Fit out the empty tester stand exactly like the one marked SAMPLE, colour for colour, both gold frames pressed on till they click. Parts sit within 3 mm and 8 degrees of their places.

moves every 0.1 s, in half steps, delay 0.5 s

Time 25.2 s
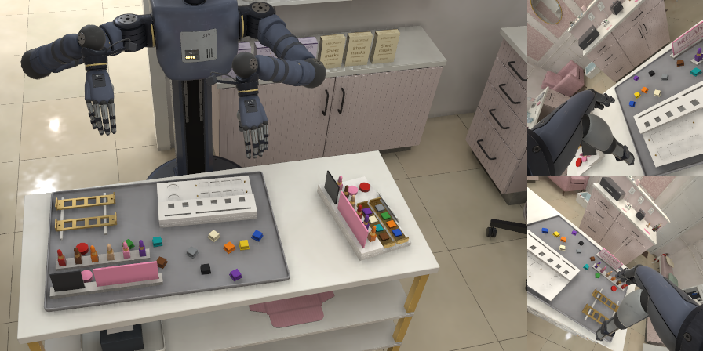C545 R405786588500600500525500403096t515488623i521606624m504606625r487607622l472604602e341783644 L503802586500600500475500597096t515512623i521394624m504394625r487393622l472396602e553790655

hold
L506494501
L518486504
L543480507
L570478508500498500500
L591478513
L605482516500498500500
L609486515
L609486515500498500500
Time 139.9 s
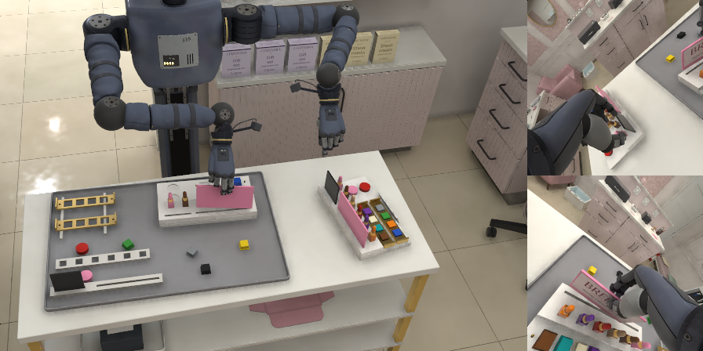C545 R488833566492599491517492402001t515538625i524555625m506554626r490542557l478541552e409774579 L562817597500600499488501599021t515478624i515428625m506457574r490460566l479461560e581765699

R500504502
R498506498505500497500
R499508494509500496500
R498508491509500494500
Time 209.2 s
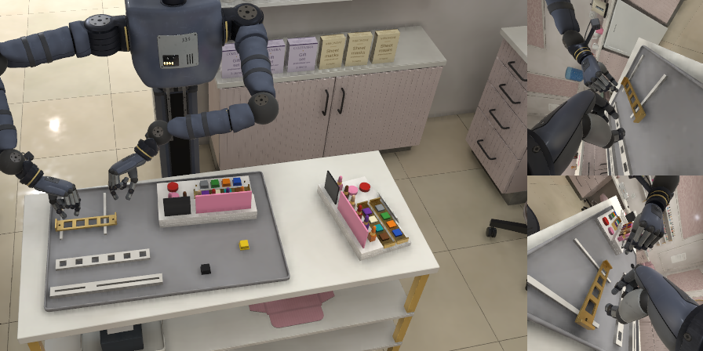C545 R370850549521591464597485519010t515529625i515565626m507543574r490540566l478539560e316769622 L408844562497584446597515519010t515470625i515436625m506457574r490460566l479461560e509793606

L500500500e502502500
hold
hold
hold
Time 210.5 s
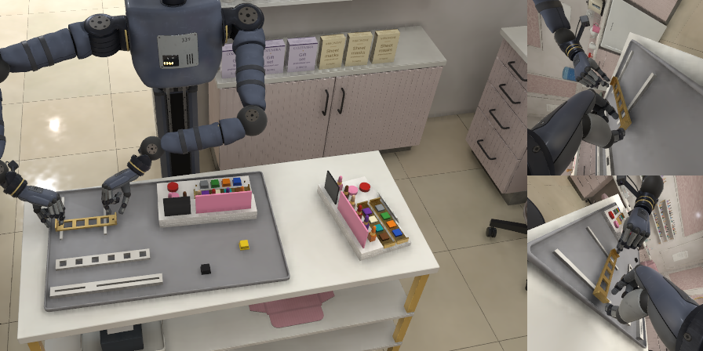C545 R363855547521591465597485518010t515529625i515565626m507543574r490540566l478539560e317771620 L405855561497583445597516519010t515470625i515436625m506457574r490460566l479461560e507805612

Rt500506500i501494499 Lt500499500i501506500
Rt500504498i501494498 Lt500500499i501506499
Rt501509497i502491497m500500498r500500499l500500499 Lt500495499i500504499
Rt501513495i502486495m500500497r500500497l501500497 Lt501489497i501507497m501500499r500499498l500500499
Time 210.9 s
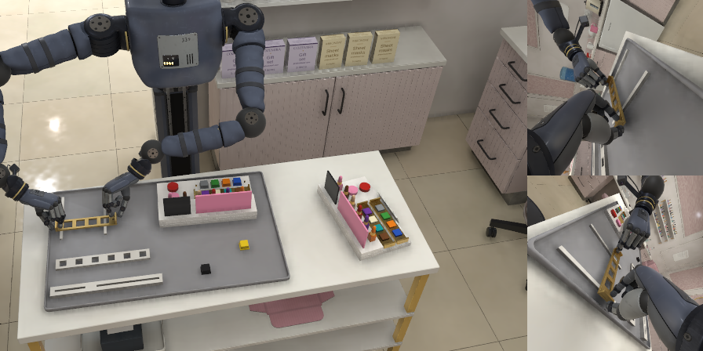C545 R363858547521592466597485519000t515536625i516558626m507543574r490540566l478539560e318773619 L405858561497584446597515518000t515463625i516441626m506457574r490460566l479461560e506808613

Rm500500497 Lt501485496i502510496m501500497r500500497l501500497
R500500500m500500497r500500497l501501497 L500500500t501485495i502512495r500500497
R500494498m500500497r500500497 L500494500t501487495m500500497r500500497l501499497
R500484498m500500497l500500498 L498486500m500500497r500500497l501500497
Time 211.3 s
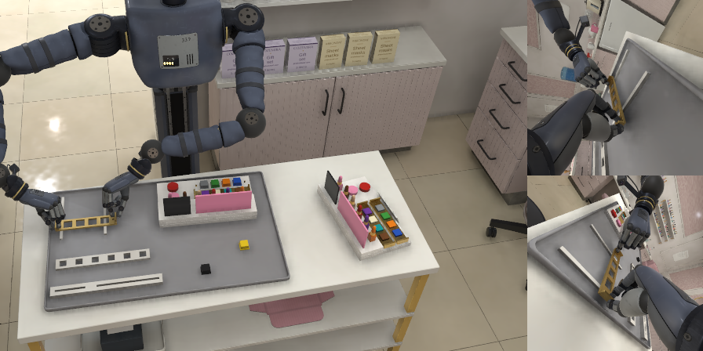C545 R363858547521592466597485519000t515538625i516554626m507543574r490540566l478539559e318773619 L405858561497584446597515518000t515463625i517445626m506457574r490460566l479461560e506808613

R502466500m500500497r500500497l500500498 L500466500t500491497i501508497m500500497r500500497l500500498
R504448503 L504448503t500494498i501505498m500500497r500500497l500500498
R509426506t502513496m500500497r500501497l500501498 L509426504m500500497r499499498
R518410510 L519410508t501493498i501506498m500499498l500499499
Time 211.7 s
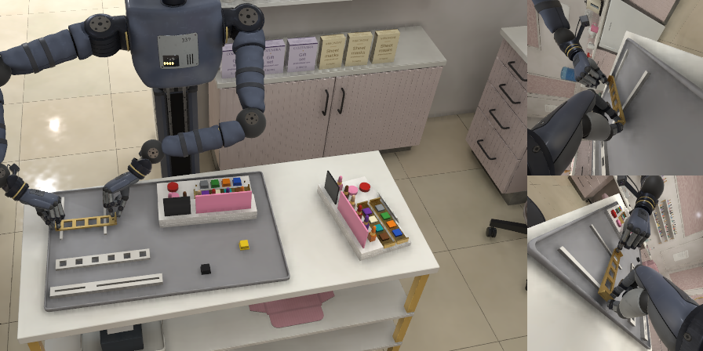C545 R363858547521592466597485519000t515538625i516553626m507544570r490540562l479540556e318773619 L406858561497584446597515518000t515460625i516445626m507457571r490460563l479461557e506808613

R539414518 L539414516r499498500
R562432527m500501498r499501499l500501498 L560432527
R575460534 L575462532t500492498i501508498r500499500
R575484534500500498500 L575486532t501490497i502509497m500500499r500499499l500499499e576488518
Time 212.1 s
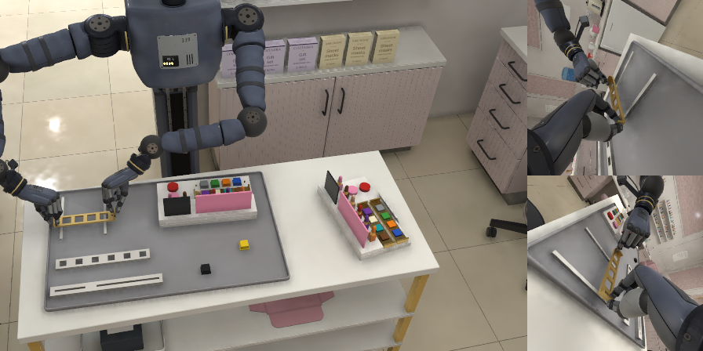C545 R363850547521592466597485518000t515538625i516553626m507544566r491540559l479540554e315770624 L406850561497584446597515518000t515460625i516444625m507457567r491460559l479461554e508803611

R558500526r500501499 L558500524t501489496i502510496m500500498r500499498
R538502516 L538502516t501488496i502511496r500499498l500499498
R517500508 L516502510t501487495i502512495m500499498r500499498
R504500503 Lt501489496i501510497
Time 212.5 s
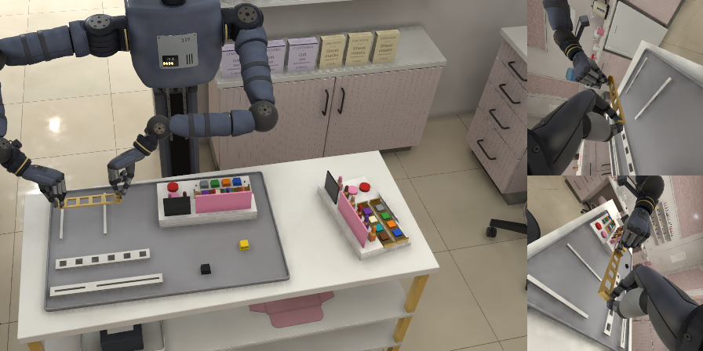C545 R373833551521591465597485518000t515538625i516553626m507544564r490541557l478542551e313767630 L415833565497584445597515518000t515460625i516445625m507456566r490458559l479460553e521797610

Lt500492498i500506498
Lt500494498i500505498m500501501r500501501l501500501
R502498502 L502498500m500501502r500501502l501501502
R509492506 L510492502500502500500t501493498i501506498m500501503
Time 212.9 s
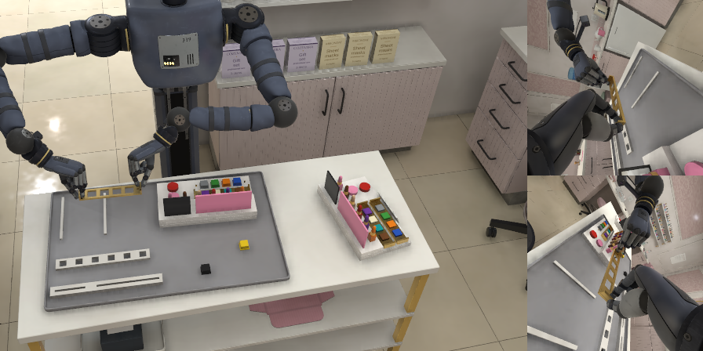C545 R384833556521592466597484518000t515538625i516553626m507545563r490542556l478542551e313767629 L427833570497584445597515518000t515460625i517445625m507456564r490457557l478459552e530796613

R522484511 L521486506
R546488522 L547488520
R571498533500502500500 L571496533
R588508541 L586508538t501492497i501507498
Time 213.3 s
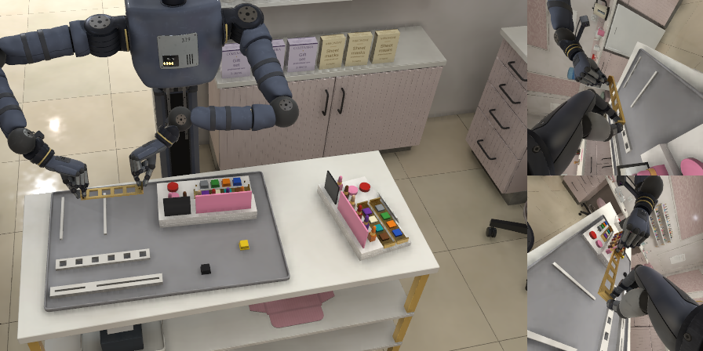C545 R384833556521591466597484518000t515538625i516553626m507545563r490542556l478542551e313767630 L427833570497584446597515518000t515460625i516444625m507455564r490457557l478459552e530796613

R591514542 L592516540t501491497i502508497m500500499
R591518542500500500500 L590522539t501490497i502509497r500500499l500499499
R589522541 L590526539t501489496i502510496m500499498r500499498e581488574
R589524541 L589526541500502500500t501487496i501511496m500499498l500499498e575480579
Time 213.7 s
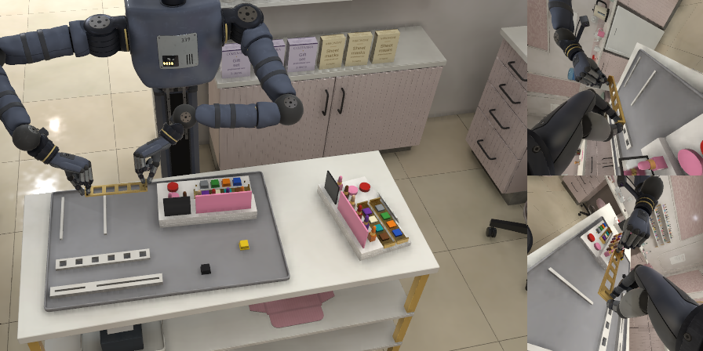C545 R391831560521591466597484518000t515538625i516553626m507545563r490542556l478542551e313767629 L433831573497584446597515517000t515460625i516444626m507456566r490458559l479459553e540794618

R589524541500502500500 L589526541t501487495i501512496
R589524543 L590526539m500500499r500500499
R589524543500500500500 L590528539m500500499
R589524541 L588526539
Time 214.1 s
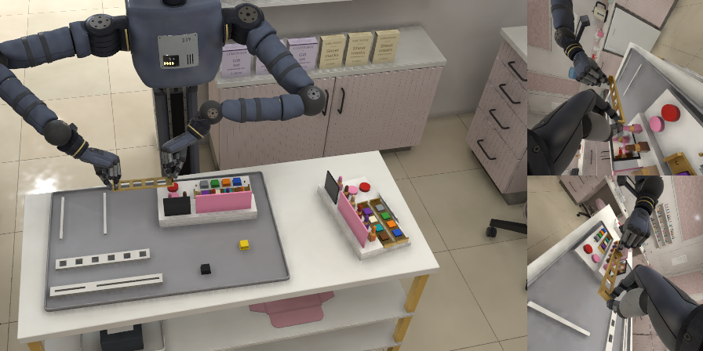C545 R410834568521592466597485517000t515538625i516553626m507545563r490542556l478542551e317769620 L453834581497584446597515518000t515460625i517445625m507456565r490458558l478459553e558794632

R588524539 L588526541
R588524541500502498500 L588526541
R586526540e571570462 L586528538500502500500
R580524537e572564468 L581526533
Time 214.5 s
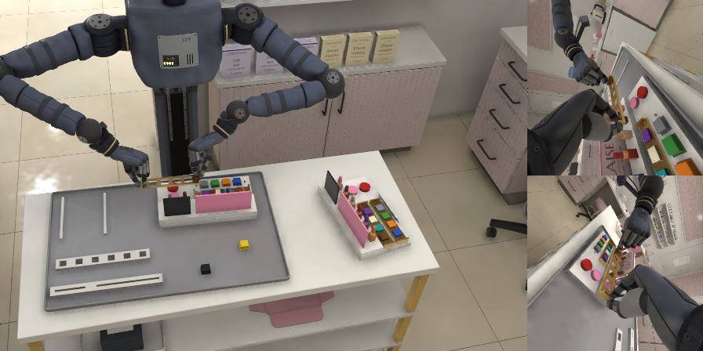C545 R430840577520592466597485517000t515538625i516553626m507545563r490542556l478542551e326773607 L472840590496584445597516517000t515460624i516445626m507455563r490457556l478458551e572789651

R569522531498502500500e566558479 L570524529
R547522520t502513495i502489496r500501500 L545524520
R522520511 L523520509
R507512504 L507512504
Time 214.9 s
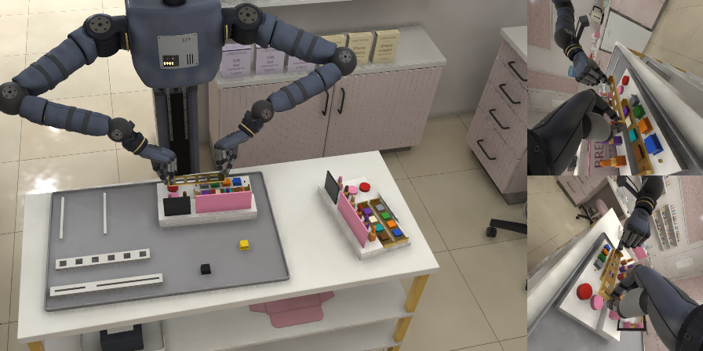C545 R449845586520592466597485516000t515538625i516553626m507545563r490542556l478542551e340788597 L491846599496584445597516516000t515460625i516445626m507455563r490457556l478458551e580779671

hold
Lt501490497i501507497
R500500502 Lt501493498i501504498m500500501l500500501
Lm500501502r500501502l500501502
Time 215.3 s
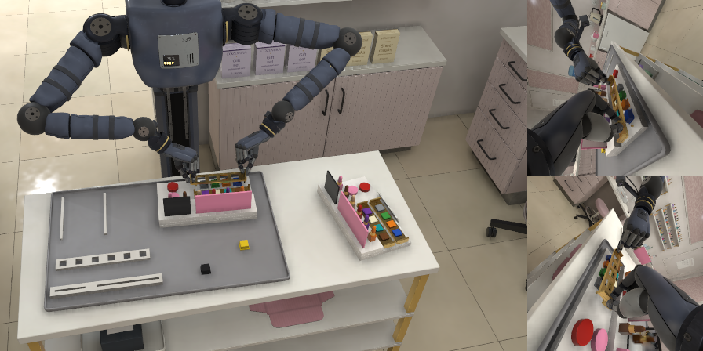C545 R462850592520592465598485516000t515538625i516553626m507545563r490543556l478542551e350797594 L504851604495583445597516516000t515460625i516445626m507455563r490457556l478458551e582773677

R500504500500498500500 L500502500m500501503
R500506498502498498500 L500504500502498498500r500501502l501501502
R502508498 L500506502
R502506500 L500508502
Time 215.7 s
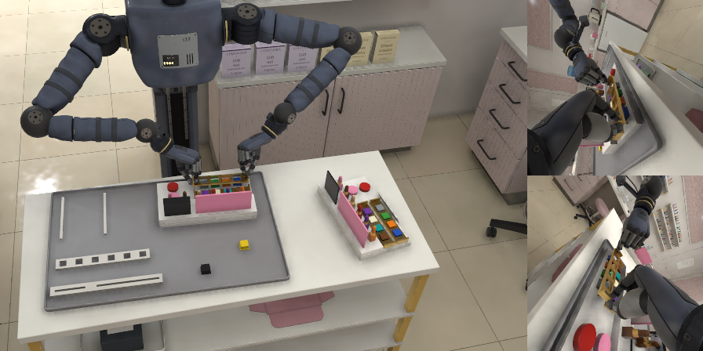C545 R462851592520592465598485516000t515538624i517553626m507545563r490543556l478542551e351798594 L505852604495584445598516516000t515460625i516445625m507455563r490457556l478458551e582773677

R500504500 L500506500
R498504500 L498504500
R500506500 L498504500
R500508500 L500506500
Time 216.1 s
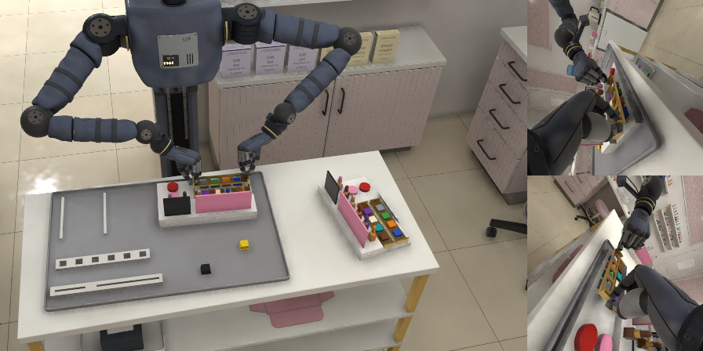C545 R462853592521592467597484516000t515538624i517553626m507545563r490543556l478542551e351798594 L505853604496584446597515517000t515460625i516444625m507456566r490458559l479460553e582773677

R502510500 L500510500
R500510502 L500512500
R500506502
R500502500 Lm500500501
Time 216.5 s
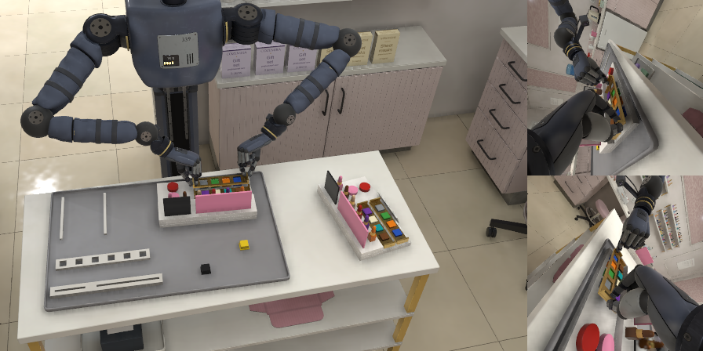C545 R462854592521592466597484516000t515538624i517553626m507545563r490543556l478542551e351799594 L505854604496584446597515517000t515460625i516444625m507456566r490458559l479460554e582775677

hold
hold
R500508500 L500508500
R500514500 L500514500
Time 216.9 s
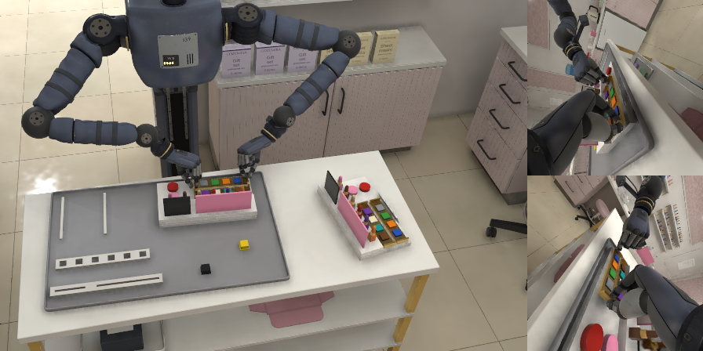C545 R462856592521592467597484516000t515538624i517553626m507545563r490543556l478542551e351800595 L505856604496584446597515517000t515460625i516444625m507456566r490458559l479460554e581776677

R500520500 L500518502
R500524500 L500522500t501490497i501506499m500500499
Rt501513496i502488495 L500522500i501508498m500500498r500499499l500499499
L502520500t501488496i501509497m500500497r500499498l500499498
R498514500 L502514500t501486496m500499498
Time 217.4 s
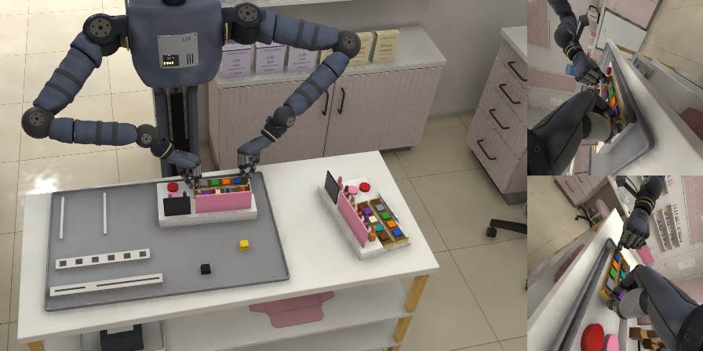C545 R462856592522592466597483517000t515538624i516552626m507545563r490543556l478542551e351800595 L505856604496584446597515517000t515461625i516445625m507456567r490458559l479460554e581776677

R498506500 L502506500t502485495i502510496m500499498r499499498
R500500500 L502500500
R500496500 L500496500l500500499
L500494500t501487496
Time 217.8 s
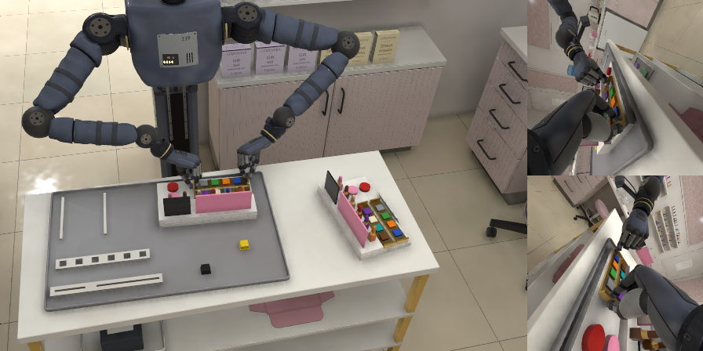C545 R463856592522591465597482517000t515537625i516552626m507545563r490543556l478542551e351801596 L505856604496583444597516516000t515462625i516446625m507456565r490458558l478459553e581777677

R500496500 Lt500491497i501508497
Lt500490497i501509497
Lt501489496i502511496
Rt501509497i502490497 Lt500491497i501509497
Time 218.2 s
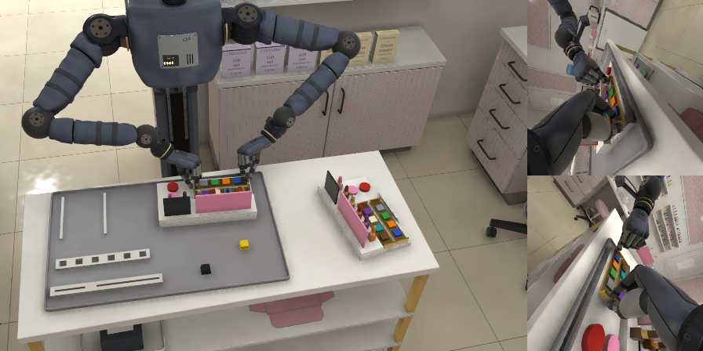C545 R462856592521592466597483516000t515538625i516553626m507545563r490543556l478542551e351800595 L505856604496584446597515517000t515460625i516445625m507455563r490457556l478459552e581776677

Rt500503499i500497499 L498498500t500497499i500503499
R500498500t500499500i500501500 Lt500501500i500499500
Rt500498500i500502500 Lt500502500i500497500
R500498500t500497500i500503500 L500498502t500503500i500496500
R498490502t500497500i500504500 L500490502t499503500i499495500
